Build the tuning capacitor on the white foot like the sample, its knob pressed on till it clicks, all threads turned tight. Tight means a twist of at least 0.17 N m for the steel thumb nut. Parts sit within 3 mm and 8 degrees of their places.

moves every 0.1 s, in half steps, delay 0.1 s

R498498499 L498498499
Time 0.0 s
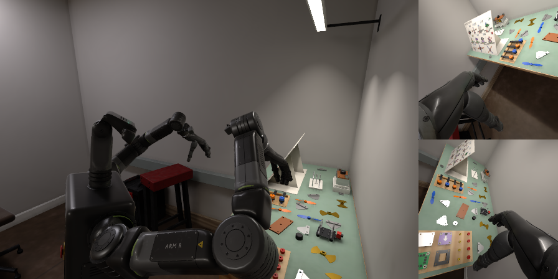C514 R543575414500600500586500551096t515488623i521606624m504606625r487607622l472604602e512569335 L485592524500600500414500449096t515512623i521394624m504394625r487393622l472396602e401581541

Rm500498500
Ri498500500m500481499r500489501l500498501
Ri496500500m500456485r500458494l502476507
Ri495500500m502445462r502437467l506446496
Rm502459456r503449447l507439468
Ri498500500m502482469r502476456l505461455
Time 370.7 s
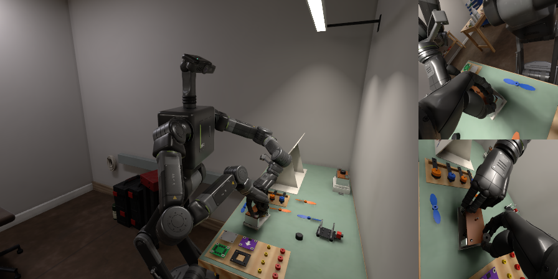C514 R547632460500600500596500528015t514531624i524561625m506561625r490543556l478542551e471600396 L556631486500600500587500549020t515472625i524437626m506437626r490460566l478461559e577575571

R499498502500504500500 L498500501i500506500m500501500
R499498502500506500500 Lt500493498i500503499m500503498
R499498502500512500500 L499500502t501480494i499506497m499508496r500500498l501500498
R500498500500524500500 Lt502476492i498507496m499510495r500500497
R500498500500534500500 Lt502478493i498508497l501499497
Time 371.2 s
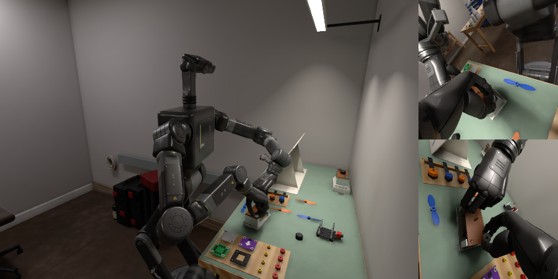C514 R547632460500600500599500517015t513531624i524561625m506561625r490543556l478542551e471602398 L556632486500600500587500549016t515470624i524439625m506439625r490460564l479461558e576575571

R500498500500540500500 Lr500500497
R500498500498542499500 Li499509497r500500497l501500498
R500498500498540499500t509529488 Lt502479493l500500498
R500498500500536500500 Lm500510496r500500497l500500498
R500498500500530500500 Lt502477492i498510497m500511496l500500498
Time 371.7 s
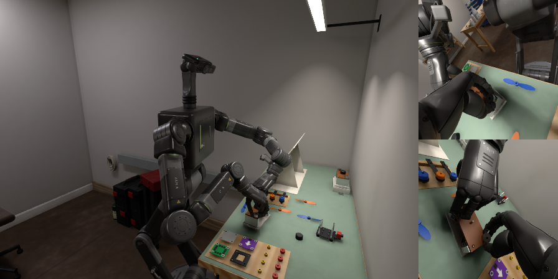C514 R547632460501600500599499488014t509532624i524560624m506561625r490543556l478542551e473609406 L556632486500600500587500549016t515470624i524440625m506439625r490460560l479460555e576575571

R498498499500520500500t513528488 Lt502476491r500499497l500499498
Li498511496m500511495l500499498
Lt503475491r500499498l500499498
Rt515529489m499486494 Lt503474490i497512495m500512494r500499498
Lt503473489l500499499
Lt503472489m500512494r499499499
Rt516529488i497486494 Lr499499499
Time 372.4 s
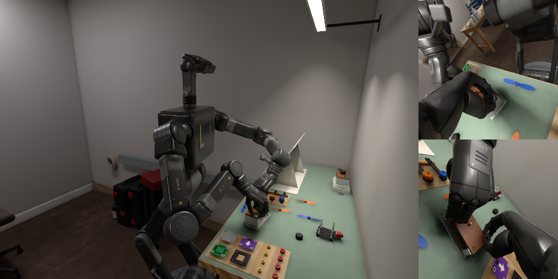C514 R547632460501600500598499480014t509532624i524560624m506561625r490543556l478542551e474611408 L556632486500600500587500549015t515470624i523440625m506439625r490458556l478458551e576575571

R499498502500494500500e505490491
R499498502500480500500 L498498501500504500500
R499498502500466500500 L498498501500514500500
R499496502500458500500 L498498501500526500500
R499498504500460500500 L498498501500534500500
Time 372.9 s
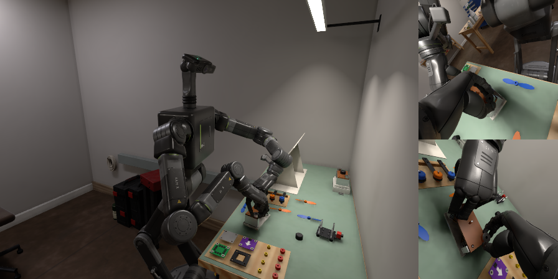C514 R547632459500600500600500499014t513531624i524561625m505560625r490543556l478542551e472606402 L556632486500600500591500542016t516470624i523440625m506439625r490457556l478458551e577575569

R499498504500464500500t513530488i497484494m500489495 L498498501500540500500
R498498506500472500500 L498498501498540499500t500471488i498513495e505492462
R498498506500480500500 L498498501498538499500
R498498506500488500500t508530487i497482493m500492495 L499498504500530500500
L497498503500524500500t496472489m499511496
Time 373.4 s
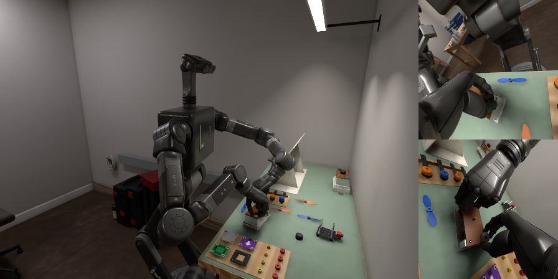C514 R547632459500600499598500521014t518531624i524562625m505557624r490543556l478542551e471601397 L556632486500600500599500511015t521469624i523439625m506440624r490457556l478458551e577574561

L499498504500516500500
Rt505530488m500493497 Lt494472489i499514495
hold
Lt492472489m500510495
hold
Rt503523492i498487496m500495498 Lt494479492i498510496m500508496
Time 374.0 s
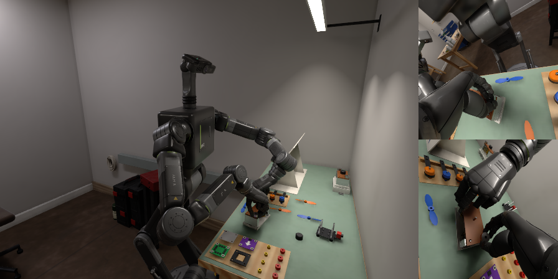C514 R547632459500600499598500521015t518530624i523562625m505558624r490543556l478542551e471601397 L556632486500600500600500507014t521469624i524439625m505441625r490457556l478458551e577574559

R500496506t501508498i499495499m500498499 L498496501500500500500t497493498i499503499m500503499
R500494506500498500500t500499500i500501500m500501500 L498494501500496500500t500501500i500499500m500499500
R500494506500494500500i500501500m500501500 L498494501500492500500t500501500i500499500
R498496506500492500500t501499500i500502500m500502500 L499496502500488500500t500501500i500498500m500498500
R497498503500490500500t501499500i500503500m500502500 L499498502500484500500t499501500i500498500m500498500
R497502503500490500500t501497499i500504500m500506500r500499501l500499501 L499500502500482500500t499503500i500496500m500496500
R499502502500492500500t499497499m500507500r500499502 L499500504498486499500i500497500
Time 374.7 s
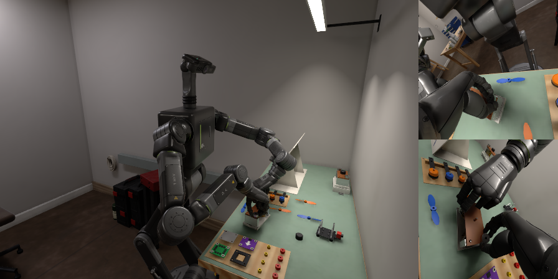C514 R547631460500600500596500528022t518526625i523566625m505562624r490543556l478542551e471600396 L556631486500600501599500517021t521473624i524436625m505437625r490457556l478458551e577574562

Rt498499500i500501500m501506501r500498506l500498505 Lr500500501
Rt498501500r500499504l500499504 Lt497500500i500499500m500498500r500503503l500500503
Rr500497504l501498504 Lt496499500m501498500r500502506l501502505
Rt499501500r500499505l501499504 Lt496499500i500499500r500501504l501503504
R498498501t499505500i500496500m500495500r500500505l501500504 L498498501500498500500t497500500r500500506l501502504
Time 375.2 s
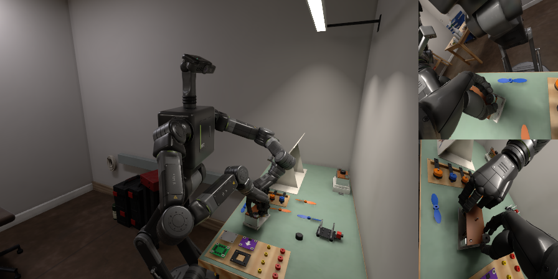C514 R547632460500600500596500529026t516526624i523567625m506567625r490539563l479539557e471600396 L556631486500600500598500520026t517474624i524433625m506433625r490460561l478460555e577575563

L498496501500494500500t498500500m500499500l500500503
R498496501t500505500i500495500m500495500 L498496501500490500500r500500504
R498496501t500499500i500495500m500495500 L499496502500484500500l500500502
Ri501500500m500495500 L499498502500482500500
Rt500506499i500498499m500498499 L499500502500484500500
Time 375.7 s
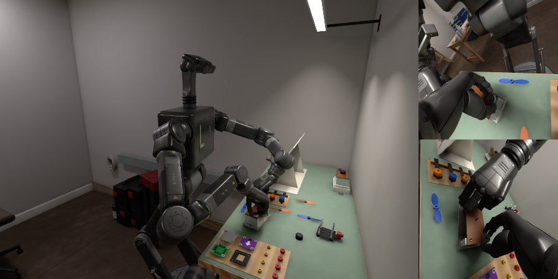C514 R547631460500600500596500529020t515528625i524563626m506562626r490541566l479539560e471600396 L556631486500600500596500527027t516474624i524433625m506433625r490460566l478460559e577575565

Rt501516496i499493498m500494497r500500498l500500498 L498500501500490500500
Rt502521494i498491497m499492495r500500497
Rt501516495m499493496l501500497
R499498502t502518494i498491497m499492496r500500497
Rr500500497l501501498
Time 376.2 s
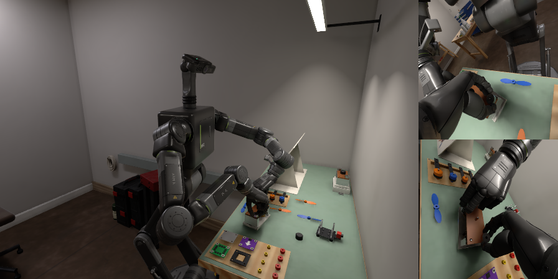C514 R547632460500600500596500529016t515531624i524562625m505560625r490541561l479540556e471600396 L556631486500600500594500533027t515474624i524433625m506433625r490460566l478461559e577575566

Rt502518494i499490497m500492497l500500498
Rt502519494r500500497l500500498
Ri498490497l500500498 Lt500495500i500504500m500505500
Rt502520493m500491496r500500497l500501498
Rt502521493l500501498 Lt499500500i500504500
Ri498489497r499501498l500501498 Li500504500m500505500
Rt503523492i498489496m500490496 L498500501500502500500i500504500m500505500
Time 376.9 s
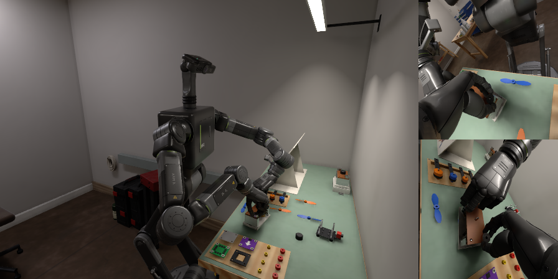C514 R547632460500600500596500529015t515531624i524562625m506560625r490541557l479541552e471600396 L556631486500600500594500533021t515473625i524438625m506438625r490460566l478461559e577575566

Rt503524491i498488495m500490495l500501499 Li500504500m501500500
Rm500489495r500501499l500501499 L499500502500508500500t500499500i500505500m500499500
Rt503525491 L501498502500518500500t500494499i500501500m500503499
Ri498488496r500502499 L500498500500530500500t501485496i499505498m499508497r500500498l501500499e504490472
L500498500500536500500t501484496i498506497m499509497r500500497l501500497
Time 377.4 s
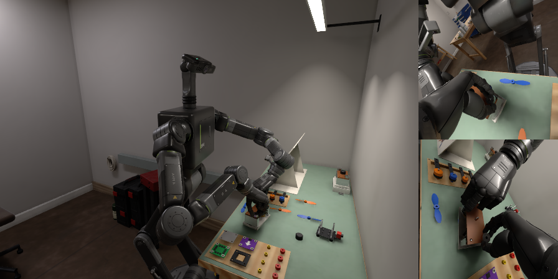C514 R547632460500600500596500529015t515531624i524562625m506560625r490542556l478542551e471600396 L556631486500600500597500523018t516472624i524440626m506439625r490460565l478461559e577575563

L499498502500536500500t501483495i498508497
L499498502500536500500t500481494i498510496m500509496r500500497l501500497
L499498502501538498500t499479493i499511496m500510496r500500497
L499498502501538498500t497476492i498512495m500510495l501499498
L499498502500530500500t496476491i498514495m500510495r500499497l500500498
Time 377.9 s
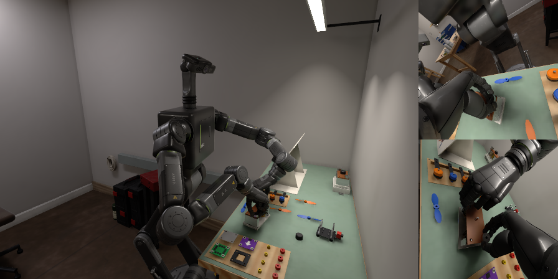C514 R547632460500600500596500529015t515531624i524562625m506560625r490543556l478542551e471600396 L556631486500600500600500496016t519471624i524440625m506441625r490460561l479461555e577574555

L499498504500518500500l500500498
Lt495476491m500509496r500499497l500500498
hold
hold
L499498504500512500500r500499498l500499499
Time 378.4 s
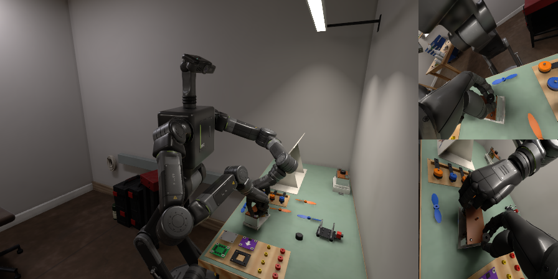C514 R547632459500600500596500529015t515531624i524562625m506560625r490543556l478542551e471600396 L556631486500600500599500485015t516471624i524439626m506442625r490459558l479460552e577573553

L499498504500526500500
L500498506500536500500
L500498506500536500500t497477491r500498499l500499499e499490468
L500498506500526500500
hold
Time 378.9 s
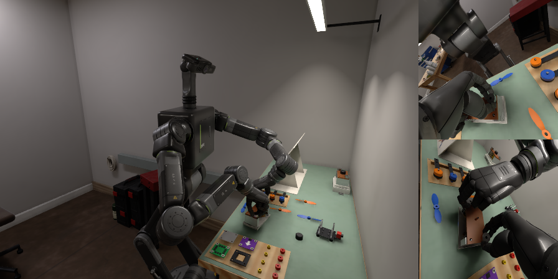C514 R547632460500600500596500529015t515531624i524562625m506560625r490543556l478542551e471600396 L556632486500600500593500464015t517470624i524439626m506443624r490457556l478459551e577572548

hold
hold
R499498502500504500500 L497496503500492500500
R500498500500510500500i497487496m500490496 L497496503500482500500t495477492i497515494m500507497
R498496499500522500500 L497498503500474500500
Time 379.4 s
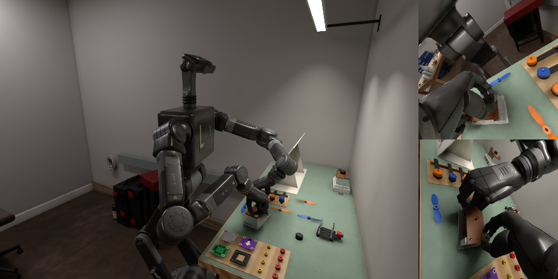C514 R547632460500600500597500526015t515531624i524562625m506560625r490543556l478542551e471600396 L556631486500600500595500469015t516471624i524439625m506443625r490457556l478458551e577572549

R498496501498534499500 L497498503500472500500
R498498501498540499500 L497498503500476500500
R499498502500542500500 L499496504500478500500
R500498500500542500500 L497496503500484500500
R499498502500540500500 L498498501500490500500
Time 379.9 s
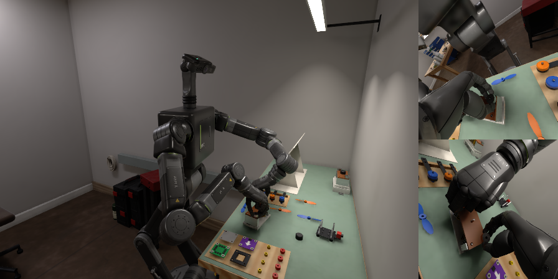C514 R547632460500600500600500497014t511531624i524561625m507561626r490543556l478542551e473607403 L556631486500600500599500485015t513471624i524440625m506442625r490457556l478458551e577574553

R498498501498532499500
R498498501498524499500t509524491i498488495m499489495 Lt501476492
R498498499500514500500
Rt512524491
hold
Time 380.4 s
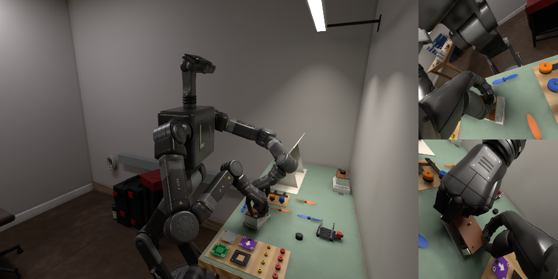C514 R547632460501600500598500480014t509531624i524560625m507561625r490543556l478542551e474611408 L556632486500600500599500487015t512471624i524440625m506442625r490457556l478458551e577574554

Rt513525491m498488495
hold
R499496502t507513496i499494498m499494497 Lt501487497i499507498m500504499
R501498504t499500500i500499500m501501500 L499498504500498500500t499500500i500501500m500501500
R500496506500496500500t499499500i499500500m501503501 L499496504500488500500t500501500i500499500m500499500
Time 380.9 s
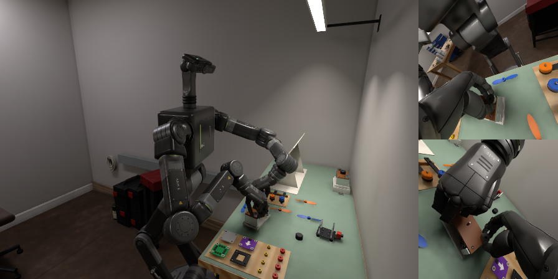C514 R547632459500600500598500480015t510531624i525561625m506560625r490543556l478542551e474611408 L556631486500600500599500487017t513472624i524439625m506442625r490457556l478458551e577574554

R500496506500490500500t499499500i499501500m501503501 L499494502500470500500t500501500i500498500m500498500e502498528
R499494504498480499500t500499500i500502500m501503500 L499494502500446500500t500501500i500498500m500497500
R499496504498470499500t500498500i500503500m501503500 L499496502498418499500t500502500i500497500m500497500
R498498501500468500500t503496500i500505500m500505500r500498504l501498502 L498500501498412499500t500504500i500496500m500497500e497504582
R498500501500472500500t505497500i500503500r500499503l500499503 L498500501498422499500
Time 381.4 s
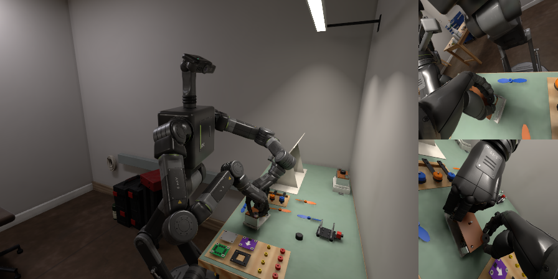C514 R547631460500600500600500497023t509527624i524565625m507565626r490543557l478542551e473607404 L556631486500600500594500534024t512475624i524436625m506438625r490457556l478458551e577575567

R498500501500480500500t505499500i500502500r500498507l501498506 L498500501500448500500t500501500
Rl500500504 L499500502500474500500t501498500m500496500r500502504l500502504
Rm500500499r500500504l500500502 L500498500t502497500i500499500l500501503
Rr500500502l500500502 Lr500502507l501502506
Rt501500500r500500502 Lr500501504l501501503
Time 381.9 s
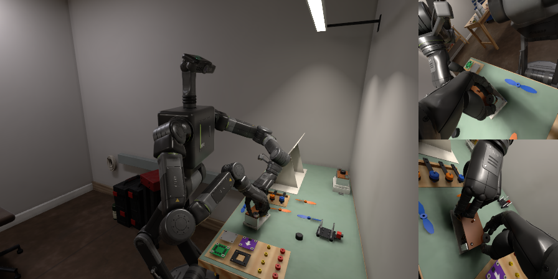C514 R547631460500600500600500505026t514526624i524567625m507567625r490541564l478540557e472605401 L556631486500600500584500555026t514475624i524433625m506433625r490459560l478460554e576574572

Rt501502500i500498500m500497500r500499502l501499503 Lt501497500i500503500m500503500r500501506l501501505
R499500502t501504500i500496500m500496500 Lt501494500i500505500m500505500
Rm500496500 L500500500i500505500m500505500
Rt500499500i499496500m500495500 Lt501500500i500505500m500505500
R499500502500502500500i499496500m500495500 Li500505500m500505500
